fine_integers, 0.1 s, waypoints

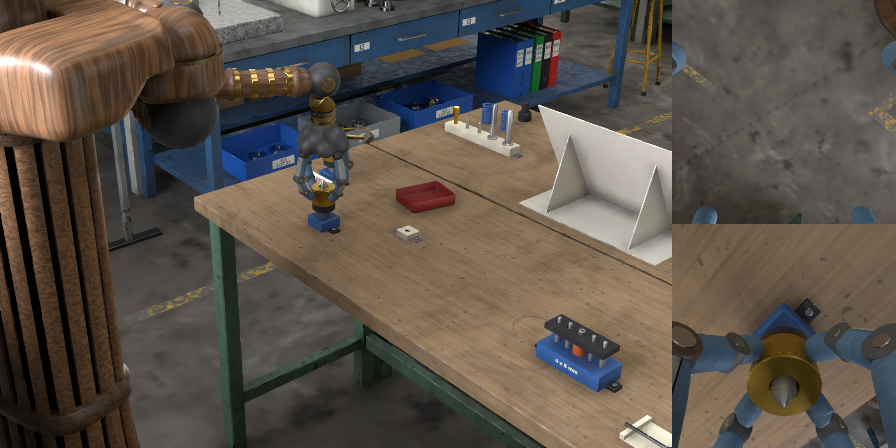R 703 -82 100, 0 0 -100, -96 29 0, 54, tips 0 -37 178, 37 0 178, -1 37 178, -37 0 178. L 446 579 291, 15 -1 -99, -39 -92 -5, 195, tips 0 110 179, 110 0 179, 0 -110 179, -110 0 179. Base. Camera -986 -1338 1094, 72 52 -46, 58 -81 0
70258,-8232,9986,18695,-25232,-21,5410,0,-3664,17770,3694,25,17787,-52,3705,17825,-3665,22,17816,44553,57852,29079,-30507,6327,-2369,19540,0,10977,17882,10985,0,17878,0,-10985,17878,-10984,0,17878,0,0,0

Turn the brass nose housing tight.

70229,-8223,10123,18768,-25189,12,5827,0,-3979,17774,3968,-69,17799,-51,3889,17841,-3937,34,17830,44566,57829,29081,-30494,6329,-2378,19540,0,10979,17881,10987,0,17877,0,-10987,17877,-10986,0,17877,-12,-34,-2
